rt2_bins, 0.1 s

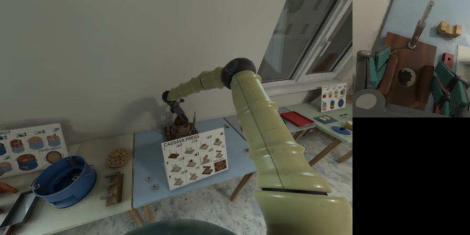R 903 -182 203, 7 -52 -85, -99 -12 0, 81. Base. Camera 137 -13 778, 79 -11 -60, -14 -99 0

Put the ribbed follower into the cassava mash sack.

0 128 128 124 128 128 128 92 128 128 128
